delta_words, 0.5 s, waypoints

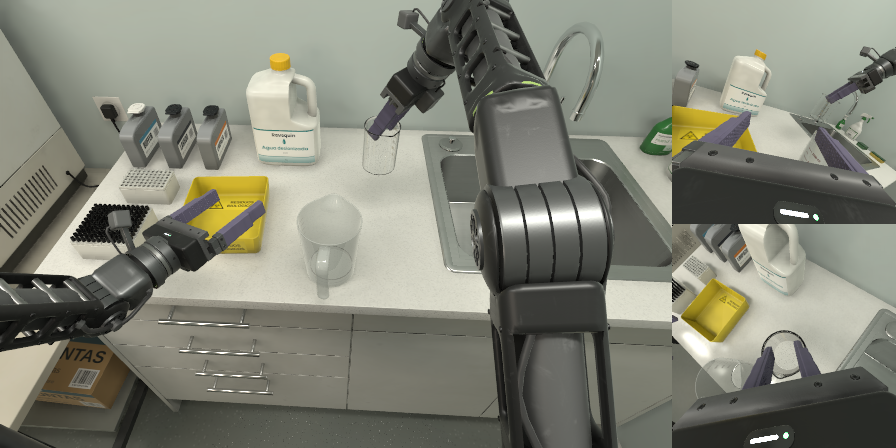R 90 391 619, -35 88 32, 68 0 74, 35. L -183 460 481, 55 7 83, 82 -24 -52, 110. Camera 633, 0 73 68, 100 0 0

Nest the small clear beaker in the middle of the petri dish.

R left 60 up 21 near 93 ccw 5 open 4 L right 0 tipaway 0
